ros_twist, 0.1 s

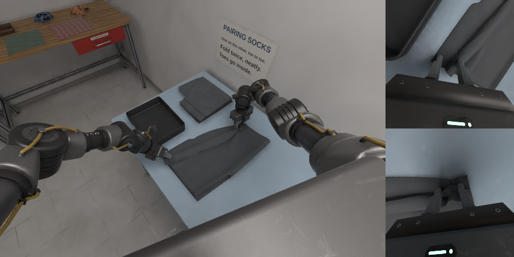R 580 -462 832, -3 -10 -99, 19 -98 9, 38. L 535 -40 835, 3 -46 -89, -73 -62 29, 34. Base. Head -20 54. Camera 119 -25 1592, 55 -20 -81, -34 -94 0

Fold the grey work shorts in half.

right_twist: {linear: {x: 0.032, y: 0.012, z: 0.018}, angular: {x: 0.10, y: -0.21, z: 0.00}}
right_gripper: {position: 0.038}
left_twist: {linear: {x: 0.037, y: 0.013, z: 0.010}, angular: {x: 0.03, y: -0.17, z: 0.00}}
left_gripper: {position: 0.034}
cmd_vel: {linear: {x: 0.000, y: 0.000}, angular: {z: 0.00}}
head: {pan: 0.00, tilt: 0.00}
